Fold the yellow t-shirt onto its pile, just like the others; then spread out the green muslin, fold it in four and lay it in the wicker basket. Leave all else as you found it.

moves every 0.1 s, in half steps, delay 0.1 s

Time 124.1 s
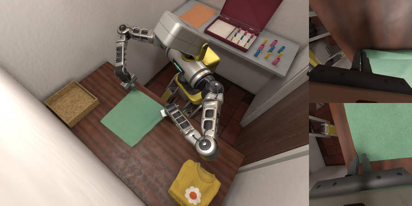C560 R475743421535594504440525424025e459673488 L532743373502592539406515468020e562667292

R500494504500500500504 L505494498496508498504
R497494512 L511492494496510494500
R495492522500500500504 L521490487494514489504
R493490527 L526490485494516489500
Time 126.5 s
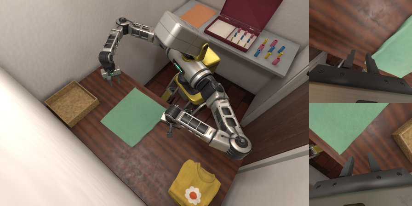C560 R445714410508599493406505465040e458660484 L532716338509599511409504542025e587655290

R500500500 L474532580503496497493
L476532581503496497500
L475532583503496497493
L473532584
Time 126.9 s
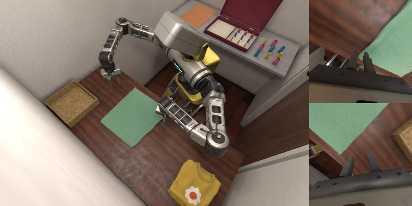C560 R445714410508599493406505465040e458660484 L526723356512598513409506540011e566652292

L474532582503498499496
L474532582503496497500e405508544
L475534579505496498495
L490538559503496497500
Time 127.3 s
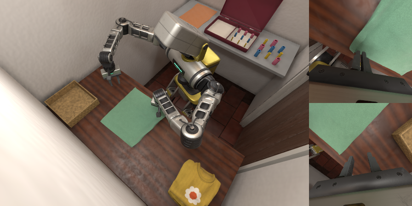C560 R445714411508599493406505465040e458660484 L521730374514598515408507538000e543653301

L504540536503496497500
L511542526503494497500
L511542524
L510532513503498499500
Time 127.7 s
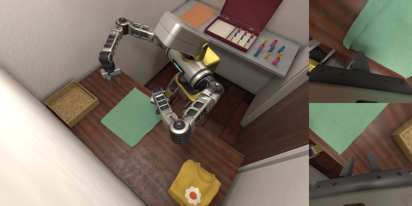C560 R445714410508599493406505465040e458660484 L522739382516597518407508535000e533659307

L507522503
L508518497
L508516497
L513508490501500498500
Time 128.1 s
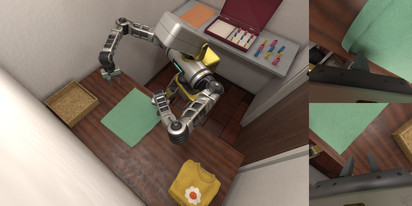C560 R445714411508599493406505465040e458660484 L523744383516597519407508535000e532663308

L519502482500500496500
L523500477500500496500
L523500477500500496500
L522500479
